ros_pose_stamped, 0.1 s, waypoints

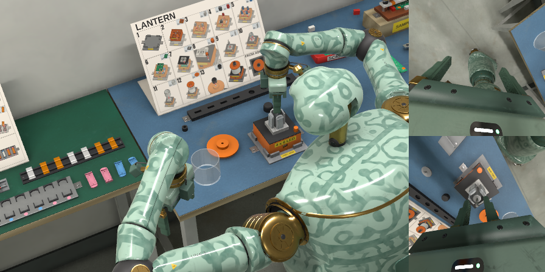R 476 -191 149, 0 0 -100, -71 71 0, 30. L 350 299 217, 0 0 -100, 32 -95 0, 110. Base. Camera -481 890 1471, 54 -46 -71, -69 -72 -7
right_pose: {position: {x: 0.4757, y: -0.1907, z: 0.1487}, orientation: {x: 0.382, y: -0.924, z: 0.001, w: 0.001}}
right_gripper: {position: 0.0305}
left_pose: {position: {x: 0.3500, y: 0.2986, z: 0.2172}, orientation: {x: 0.986, y: 0.164, z: 0.000, w: 0.001}}
left_gripper: {position: 0.1100}
base: {forward: 0.0000, left: 0.0000, turn_left: 0.000}

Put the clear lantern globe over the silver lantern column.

right_pose: {position: {x: 0.4753, y: -0.1907, z: 0.1659}, orientation: {x: 0.387, y: -0.922, z: 0.003, w: 0.000}}
left_pose: {position: {x: 0.3505, y: 0.2981, z: 0.2177}, orientation: {x: 0.987, y: 0.159, z: -0.001, w: 0.000}}
base: {forward: 0.0003, left: -0.0003, turn_left: 0.000}
